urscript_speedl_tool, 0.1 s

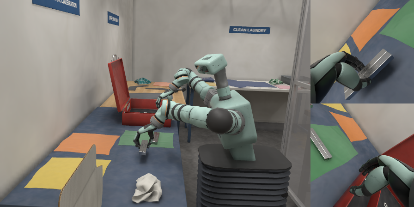R 67 399 1597, 0 100 0, -99 0 -14, 41, tips 13 12 105, 18 65 105, 3 65 105. L -32 473 1181, 0 100 0, 100 0 -5, 24, tips 13 -24 103, 17 -60 105, 3 -61 104. Base. Camera 528, 1 23 97, 100 -4 0

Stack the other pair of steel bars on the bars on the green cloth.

speedl(in_tool([0.002, 0.005, 0.001, 0.00, 0.00, 0.00]), a=5) # right
rq_move(127) # right
set_thumb([0.000, 0.000, 0.000]) # right
set_index([0.000, 0.000, 0.000]) # right
set_middle([0.000, 0.000, 0.000]) # right
speedl(in_tool([0.192, 0.037, -0.004, 0.00, 0.00, 0.00]), a=5) # left
rq_move(227) # left
set_thumb([0.000, 0.000, 0.000]) # left
set_index([0.000, 0.000, 0.000]) # left
set_middle([0.000, 0.000, 0.000]) # left
set_base([0.000, 0.000, 0.00])
